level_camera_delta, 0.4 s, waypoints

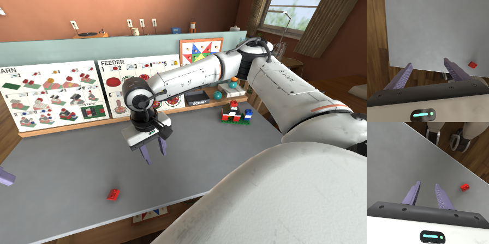R -99 409 248, 1 100 0, -78 1 -62, 49. L -520 346 110, 0 100 0, 86 0 51, 106. Base. Head -37 44. Camera 509, 0 69 72, 100 0 0

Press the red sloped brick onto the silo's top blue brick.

R400527435499442501500 L500500500500500500500 B500500500
